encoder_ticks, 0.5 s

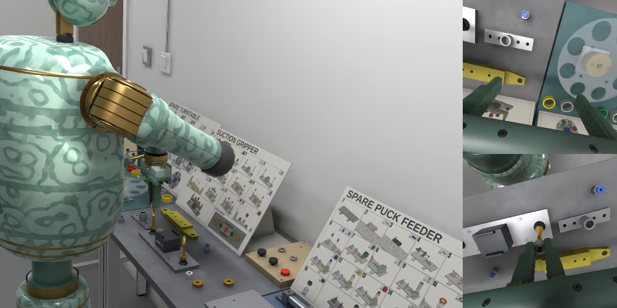R joints 65 2 -90 92 96 -109 135, 344 65 112, 0 0 -100, 18 98 0, 15. L joints 96 46 -118 105 105 -75 71, 436 241 146, 0 0 -100, 18 98 0, 110. Torso joints 408. Base. Camera -520 -1181 741, 65 70 -30, 75 -66 7
2785,2071,1023,3096,3138,806,3589,15,3144,2576,704,3243,3246,1193,2851,110,408,0,0,2048

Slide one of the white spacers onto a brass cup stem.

2773,2071,1020,3085,3120,818,3574,11,3144,2576,704,3243,3246,1193,2851,110,408,0,0,2048
